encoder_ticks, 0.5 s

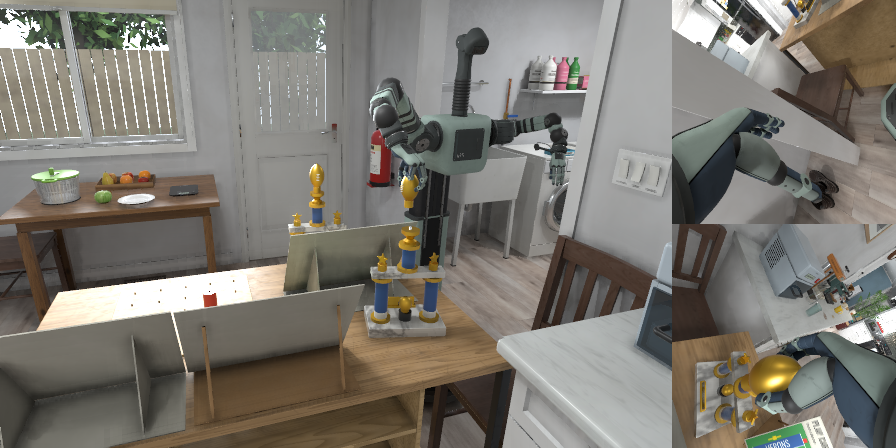R joints 153 40 -22 65 -17 -52 -50, 525 -525 1193, -1 -3 -100, 94 34 -2, 45, tips 13 6 104, 21 64 105, 5 63 105, -8 36 47. L joints 98 132 100 136 72 -27 -117, 219 401 1048, 0 1 -100, -77 64 0, 81, tips 13 10 103, 18 -89 104, 3 -90 105, -11 -90 102. Torso joints 811. Base. Camera 1516 -1185 1507, -86 38 -34, 40 92 1
3789,2508,1799,2792,1860,1454,1482,45,13,6,104,21,64,105,5,63,105,-8,36,47,3164,3550,3185,3593,2870,1738,714,81,13,10,103,18,-89,104,3,-90,105,-11,-90,102,811,0,0,2048

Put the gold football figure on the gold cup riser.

3800,2508,1791,2801,1859,1456,1479,30,15,30,101,19,52,103,5,53,102,-8,36,47,3165,3559,3189,3597,2872,1733,710,81,13,10,103,18,-89,104,3,-89,105,-11,-90,102,811,100,21,1995
